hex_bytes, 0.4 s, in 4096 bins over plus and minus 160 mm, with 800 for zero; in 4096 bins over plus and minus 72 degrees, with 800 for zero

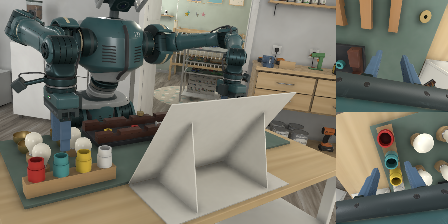R -219 312 696, 0 100 0, -57 0 82, 54. L 249 340 1116, 0 100 0, 48 0 -88, 40. Base. Camera 444, 3 30 95, 100 -10 0

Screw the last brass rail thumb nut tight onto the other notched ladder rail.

800800800800800800826A9AA1089980480B44FA1F800800800
